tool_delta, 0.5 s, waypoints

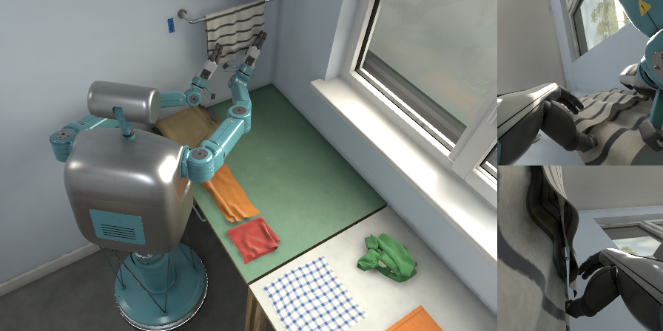R 79 1040 1558, 35 -20 92, 35 -88 -33, 57, tips 15 11 124, 21 83 125, 4 83 125. L -104 1040 1455, 23 -25 94, -39 86 33, 57, tips 15 -11 124, 21 -83 125, 4 -83 125. Base. Camera 2218, 3 78 62, 100 -3 0

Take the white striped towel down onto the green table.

R502501501495490498472t500515500i500485500m500485500 L498499501505509497472t500485500i500515500m500515500 B500500500
